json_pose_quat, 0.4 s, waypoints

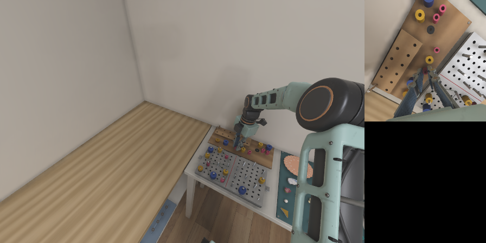R 559 236 36, 0 0 -100, -56 -83 0, 15. Base. Camera -11 185 646, 60 45 -66, 60 -80 0
{"arm": {"position": [0.559, 0.236, 0.036], "rotation": [0.002, -0.957, 0.292, 0.000], "gripper": 0.015}, "base": [0.000, 0.000, 0.000]}

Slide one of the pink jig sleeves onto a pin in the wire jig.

{"arm": {"position": [0.496, 0.218, 0.076], "rotation": [0.003, -0.957, 0.289, 0.000], "gripper": 0.010}}
